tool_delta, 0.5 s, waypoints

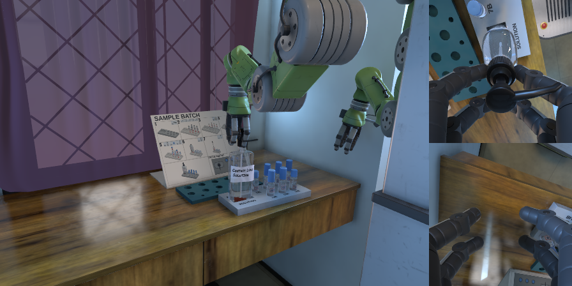R 493 285 1057, -16 98 12, -62 -1 -79, 41, tips 19 -29 146, 18 29 147, -18 29 146, -18 -29 146. L 74 234 914, 0 100 0, 20 0 -98, 23, tips 18 19 146, 18 -20 146, -18 -6 141, -18 6 141. Base. Camera 1206, 0 25 97, 100 -1 0

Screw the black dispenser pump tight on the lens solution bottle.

R500500500500500500499t500500499i500499500m500500500r500500500 L510485501500500625485t500483493i500525490m500509496r500491496 B500500500
